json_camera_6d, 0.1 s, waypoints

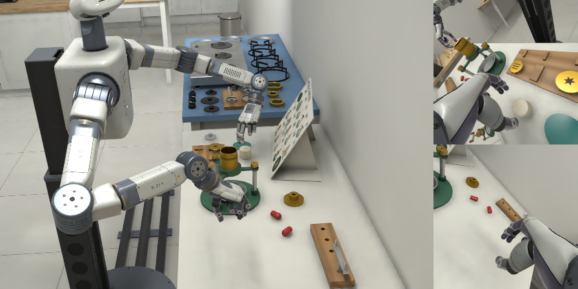R 38 206 1482, 4 89 46, 96 -17 22, 38, tips 15 20 124, 23 73 126, 6 73 125, -10 40 66, -22 40 59. L 119 -32 2087, 4 89 46, 48 -42 77, 63, tips 15 -8 125, 24 -86 125, 6 -86 126, -10 -40 66, -21 -39 59. Base. Camera 1047, -4 -88 -47
{"right": {"position": [0.038, 0.206, 1.482], "rotation": [-0.275, -0.432, 0.859, 0.960, -0.165, 0.224], "gripper": 0.038, "thumb": [0.015, 0.020, 0.124], "index": [0.023, 0.073, 0.126], "middle": [0.006, 0.073, 0.125], "ring": [-0.010, 0.040, 0.066], "little": [-0.022, 0.040, 0.059]}, "left": {"position": [0.119, -0.032, 2.087], "rotation": [-0.878, -0.189, 0.439, 0.477, -0.423, 0.771], "gripper": 0.063, "thumb": [0.015, -0.008, 0.125], "index": [0.024, -0.086, 0.125], "middle": [0.006, -0.086, 0.126], "ring": [-0.010, -0.040, 0.066], "little": [-0.021, -0.039, 0.059]}, "base": [0.000, 0.000, 0.000]}

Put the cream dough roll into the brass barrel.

{"right": {"position": [0.038, 0.206, 1.482], "rotation": [-0.275, -0.433, 0.859, 0.960, -0.165, 0.224], "gripper": 0.038, "thumb": [0.015, 0.020, 0.124], "index": [0.023, 0.073, 0.126], "middle": [0.006, 0.073, 0.125], "ring": [-0.010, 0.040, 0.066], "little": [-0.021, 0.039, 0.059]}, "left": {"position": [0.120, -0.008, 2.101], "rotation": [-0.882, -0.185, 0.432, 0.469, -0.425, 0.774], "gripper": 0.063, "thumb": [0.015, -0.008, 0.125], "index": [0.024, -0.086, 0.125], "middle": [0.006, -0.086, 0.126], "ring": [-0.011, -0.040, 0.066], "little": [-0.021, -0.039, 0.059]}, "base": [0.000, 0.000, 0.000]}
